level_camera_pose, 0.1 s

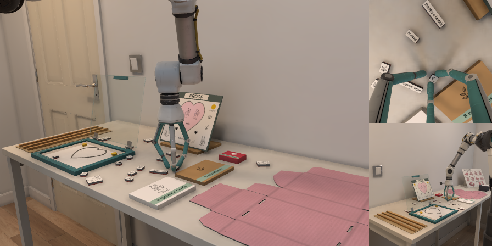R -52 382 1010, 0 100 0, 91 0 -41, 23, tips 0 -18 199, 16 9 199, -15 9 199. Base. Camera 394, -1 23 97, 100 4 0
R487595502500600500591500459023t500500500i500500500m500500500 B500500500

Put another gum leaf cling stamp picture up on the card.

R487595502500600500591500459015t500504500i497498500m504498500
